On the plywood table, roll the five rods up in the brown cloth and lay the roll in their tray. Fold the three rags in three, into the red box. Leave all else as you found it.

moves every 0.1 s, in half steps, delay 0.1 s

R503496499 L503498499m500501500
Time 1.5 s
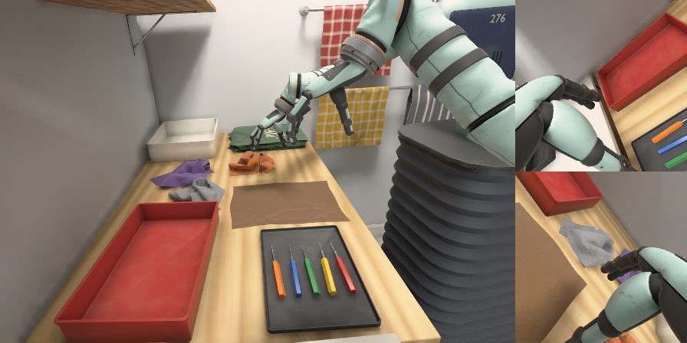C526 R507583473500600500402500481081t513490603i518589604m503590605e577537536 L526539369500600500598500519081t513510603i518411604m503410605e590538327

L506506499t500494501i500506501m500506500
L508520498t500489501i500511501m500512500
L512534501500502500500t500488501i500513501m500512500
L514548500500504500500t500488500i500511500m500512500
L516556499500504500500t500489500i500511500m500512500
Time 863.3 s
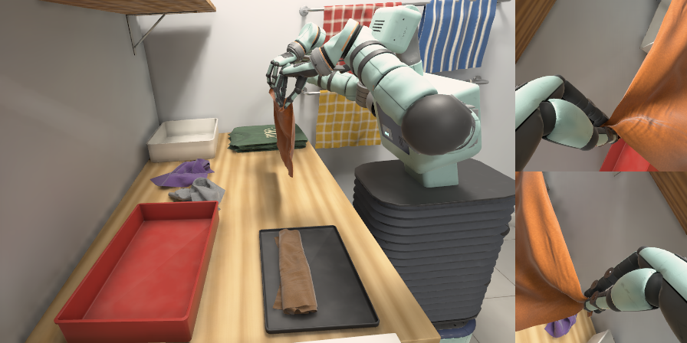C526 R513540502463593499425469442000t513535606i519543606m503538605e551539583 L516541437462593499584533457000t511468605i514458605m503461605e568534360

R540502508501500491500 L540504508501500491500
R548502511501500488500 L551508511501500488500
R552504512501498488500 L554508510499500487500
R551504511501498488500 L552508512499500487500
R551504511500500486500 L552510512500498486500
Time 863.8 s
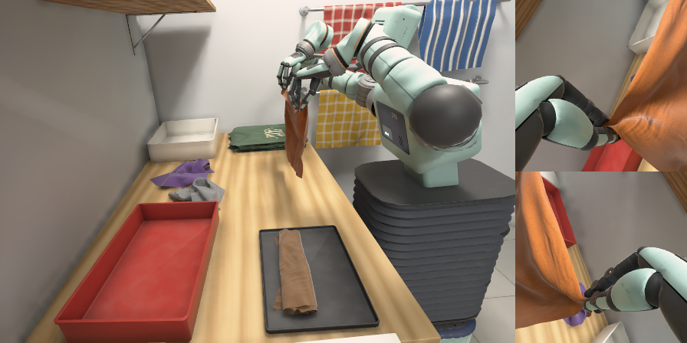C526 R524542504471596499423475442000t513535606i519543606m503538605e556535587 L527543439471596499586526457000t511468605i514457605m503461605e571530359

R551506511500500486500 L551510511500498486500
R549508510501500488500 L549514510501500488500
R546514507501500488500 L546522507501500488500
R538522505501500488500 L538532505500500490500e493510500
R526526501501498491500 L528540505498500492500e445560513
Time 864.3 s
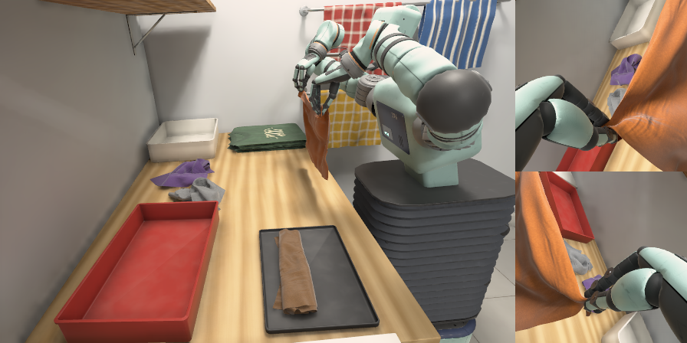C526 R538545507482598499420485442000t513536606i519543606m503538605e563531591 L541548442482598499589516458000t511467605i514457605m503461605e573526360

R509528501t504531485m501496497 L515542503496500492500e383634553
R494528501 L495532497499500494500e374676583
R488526499 L481524496e415656585
R482526497 L474526502502500501500e460612558
R477530498500500500500 L473532503502500504500e491584528
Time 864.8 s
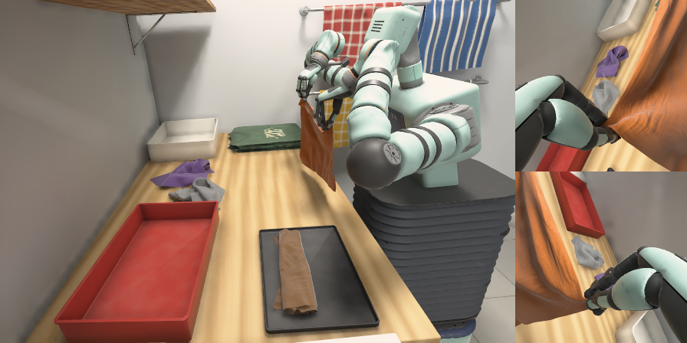C526 R539554507486599499420488441000t512538605i519543606m503535603e564534593 L543559442488599499590511458000t511467605i514457605m503460606e550558374

R470536498 L471538499e505576513
R463536497e479542495 L466536496e510572514
R462534495e480542494 L463532497e510570517
R461534497e483540496 L462532498499500502500e511568522
R462534498e486540495 L465530498e512568525
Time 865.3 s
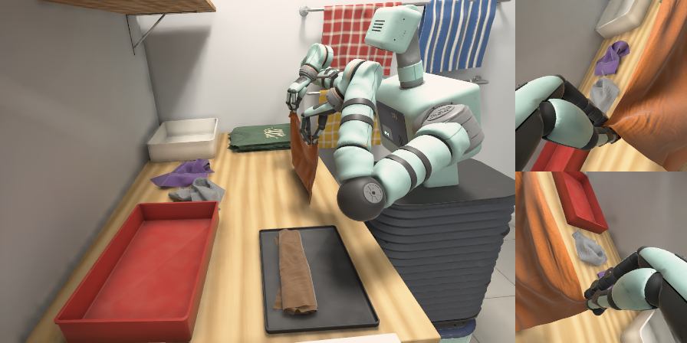C526 R530564506487599499420489441000t512538605i519543606m503535603e559543592 L533569442487599500590512458000t511467605i514457605m503460606e550578379

R464532499e485540494 L465530498e514568532
R462532498 L465530498e515568537
R461532497 L465530498e518568544
R463532497 L465532498e520568552
R463532497 L465530498e521566561
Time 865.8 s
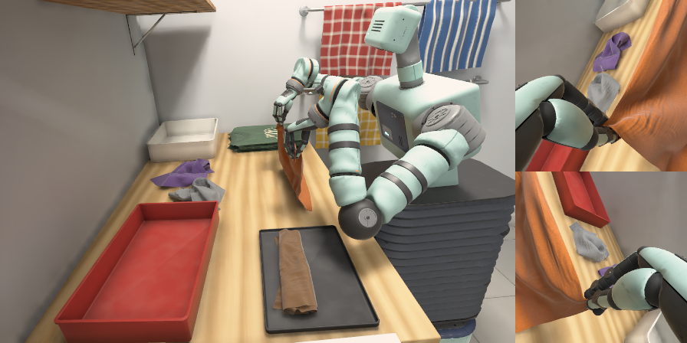C526 R518574506486599499420489441000t512538605i519543606m503535603e556554591 L523578441486599500590512458000t511467605i514457605m503460606e554596387

R461534497 L465530498e522562571
R462532498 L465530498e525558580
R512490501500500500500 L498498496
hold
hold
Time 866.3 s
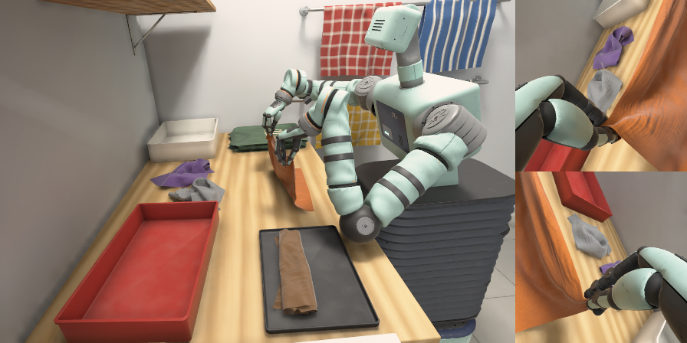C526 R512580506487599499420489441000t512538605i519543606m503535603e554559589 L518582441486599499590513458000t511467605i514457605m503460606e557603394

L495496494
hold
R501498498 L504494501
L507490505
L503480499
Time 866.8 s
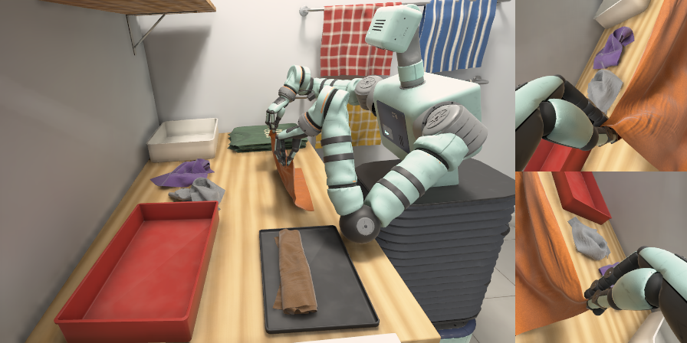C526 R513580506486599499420489441000t512538605i519543606m503535603e555559589 L518582441486599499590512458000t511467605i514457605m503460606e557603394

L504480498
hold
hold
hold
hold
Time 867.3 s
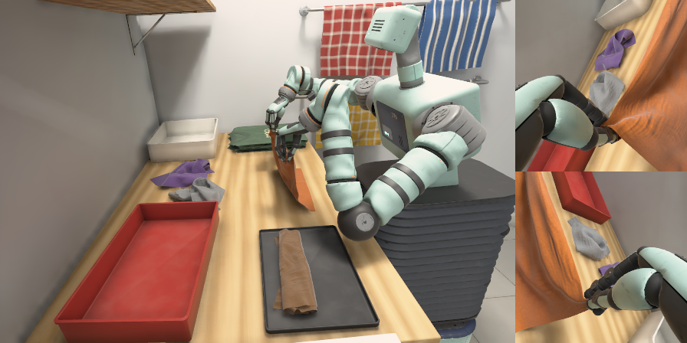C526 R513579506486599499420489441000t512538605i519543606m503535603e555558589 L518579441486599499590513458000t511467605i514457605m503460606e555599391

hold
hold
Le499500497
Le501482471
Le503462446
Le507446434
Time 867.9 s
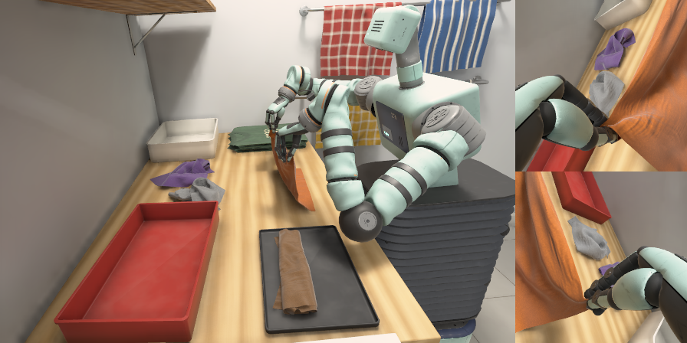C526 R513579506486599499420489441000t512538605i519543606m503535603e554559589 L518579441486599499590512458000t511467605i514457605m503460606e555597387

Le510434429
Le513424431
Le516416438
Le519408445
Le522406454
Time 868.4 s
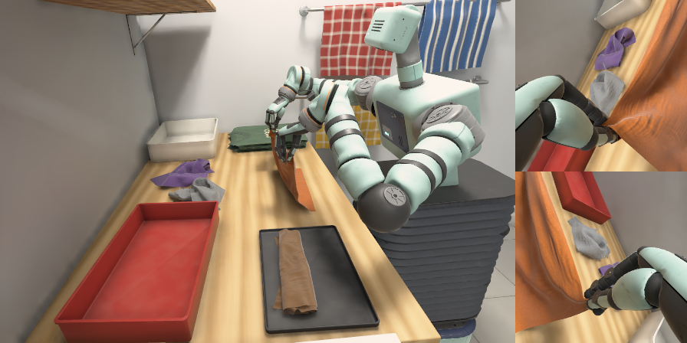C526 R513579506486599499420489441000t512538605i519543606m503535603e555558589 L518579441486599498590512458000t511467605i514457605m503460606e557576368

Le520420468
hold
hold
hold
hold
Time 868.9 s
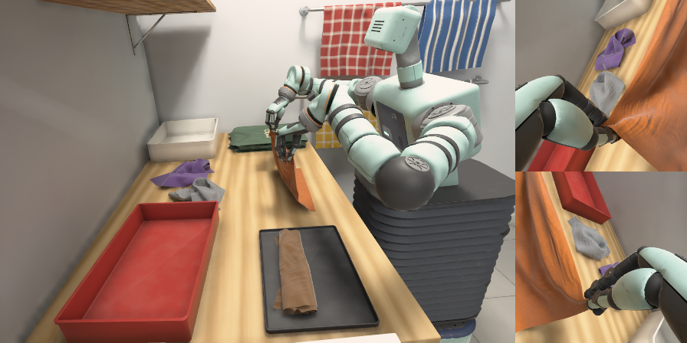C526 R513579506486599499420489441000t512538605i519543606m503535603e554559589 L518579441486599499590513458000t511467605i514457605m503460606e561560361

R496502499 L497504501
R488508499 L488512499
R480516498 L481520499
R474520499 L476526500
R474520499 L474528499
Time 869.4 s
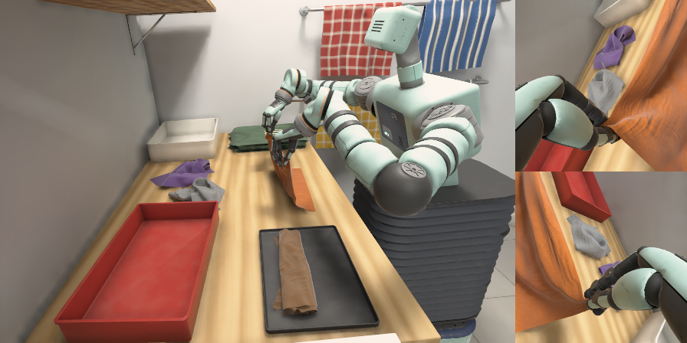C526 R509582505487599499420489441000t512538605i519543606m503535603e554561589 L514583440486599499590512458000t511467605i514457605m503460606e561563362

R474520499 L474528499
R474522499 L474526499
R475520497 L477526498
R480514498 L481520499
R487508498499502502500 L488512499
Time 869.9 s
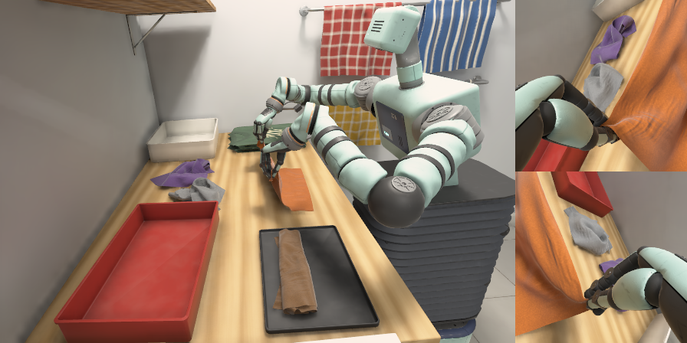C526 R501589505487599499420489441000t512538605i519543606m503535603e552566586 L506592440486599499590512458000t511467605i514457605m503460606e560570364

R496502499 L496504499
hold
hold
hold
R493506500 L493504500
R481516499501500498500 L483512500501500498500
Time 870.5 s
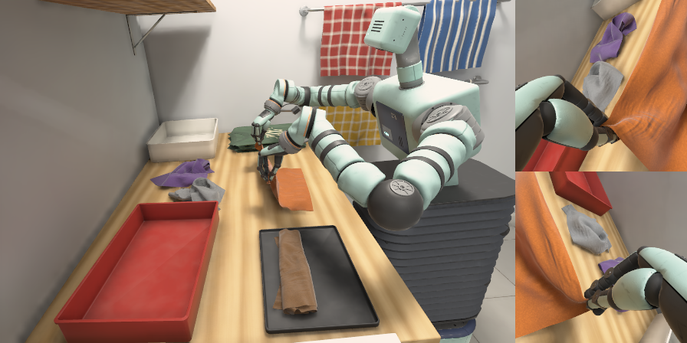C526 R500590505486599499420488441000t512538605i519543606m503535603e552568586 L505593440486599499590513458000t511467605i514457605m503460606e560572364

R472526498 L476520500499500497500
R467530499501500498500 L471524499499500497500
R464532499499500497500 L468526497499500497500
R465532498499500497500 L468526497501500498500
R463532497 L470526498501500498500
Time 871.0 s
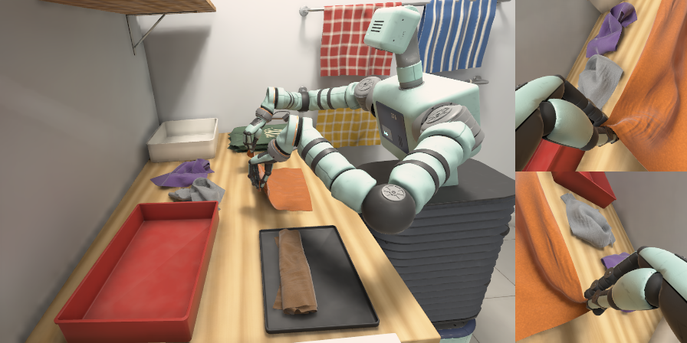C526 R491598505489599500420491441000t512538605i519543606m503535603e550573582 L497599440489599499590510458000t511467605i514457605m503460606e559576367

R462532498501500498500 L468526497499500497500
R462532498 L467526499499500497500
R462530498499500497500 L467526499499500497500
R462528498499500497500 L470526498499500497500
R461526497499500497500 L470526498502498497500
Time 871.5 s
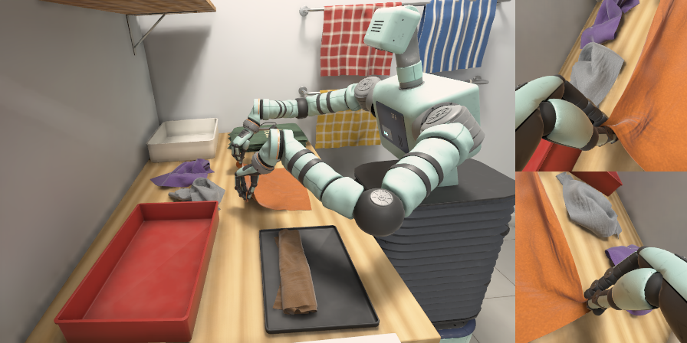C526 R480608504492600500420494441000t512538605i519543606m503535603e547578576 L488608439492600499590507457000t511467605i514457605m503460606e556580371

R470520498 L477520498501498498500
R481512499501500498500 L486512500500500500500
R491504499 L496502499500500500500
R500498500 L500498500
hold
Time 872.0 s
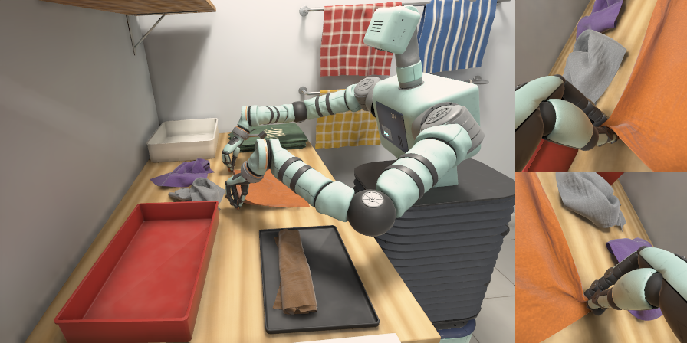C526 R472613503495600500420496441000t512538605i519543606m503535603e544580570 L482613439495600500591505458000t511467605i514457605m503460606e555582375

hold
Rt505529486i496480490
Rt503518492i497488494m500502499 Lt503491497i503505498m500498499
Rt501496499i499505499m500515502 Lt502505499i503493500m500486501
Rt501480501i500516500m499524504 Lt502515500i502483500m500484500
Rt502481500i501518500m500522503 Lt501517500i501483500m500482500
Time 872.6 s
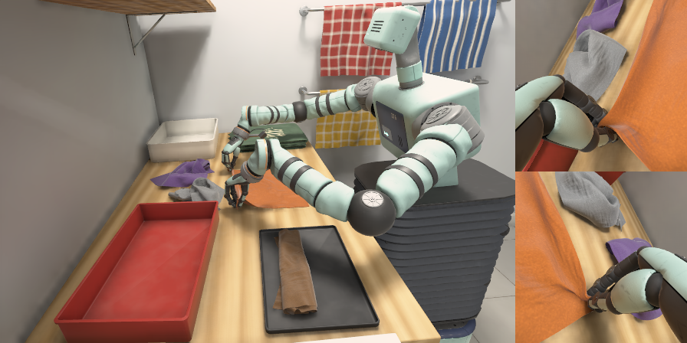C526 R472613504495600500420496441000t511538604i518549606m503541603e544580570 L482613439495600500591505458002t512468604i517454605m503453606e555583375

Rt501480499i500513499m501515501 L503496499t500512500i501487500m500489499
Rt500491499i500505499
hold
Ri500499500
hold
hold
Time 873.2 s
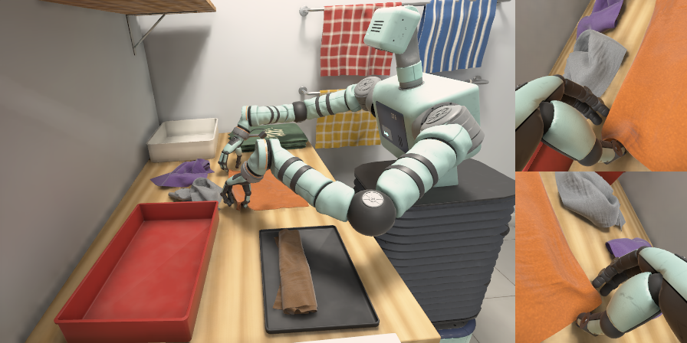C526 R472613504495600500420496441033t513516604i518562605m504562605e544580570 L482613439495600500591505458032t513483604i518438606m503439605e555582375

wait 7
R503488499e500498493 L502488501e499492504
R503470499499500502500e505480489 L503470499e504474508
R503452499e509458487 L504452501499500502500e509456511
R504444501e511448484 L506444502e510448514
R504448501e510452482 L504448501e511450515
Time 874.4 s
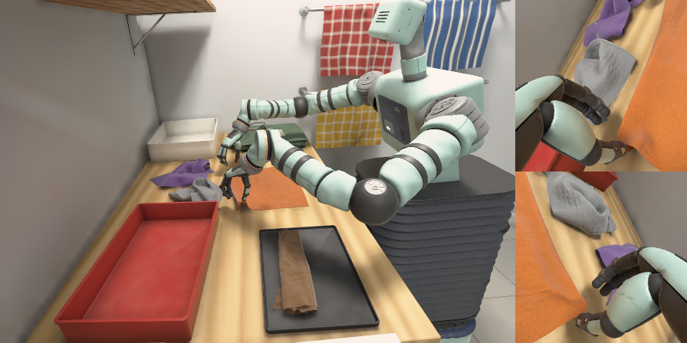C526 R472605504494600500420495441033t513516604i518562605m504562605e545575570 L482605439494600499591505458032t513483604i518438606m503439605e556576375

R503458499e511458481 L501460498e510456517
R501472498e510464478 L500472500e512464518
R500488500e510474478 L500486500501500498500e512474518
R500500500e506492485 L500500500e505492513
Re498504492 Le498504506
